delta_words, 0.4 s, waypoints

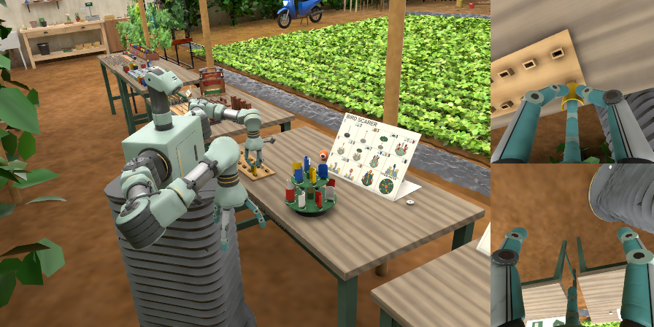R -89 664 998, 1 100 0, 30 0 95, 142, tips 0 -82 147, 71 41 147, -71 41 147. L -23 868 1849, 0 100 0, 61 1 -80, 13, tips 0 15 146, 13 -7 146, -12 -7 147. Base. Camera 942, -4 42 91, 100 9 0

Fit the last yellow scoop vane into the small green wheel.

R right 0 L down 4 tipaway 0 close 13t500494500i494504500m507504500 B500500500
